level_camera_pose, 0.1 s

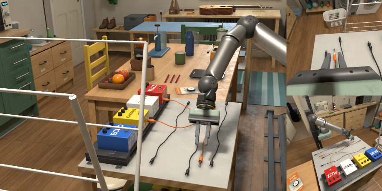R 189 636 1160, -19 74 -65, -96 0 28, 23. Base. Camera 712, -1 36 93, 100 4 0
R547659540481574435404500528023 B500500500

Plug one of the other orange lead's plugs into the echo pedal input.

R547662540
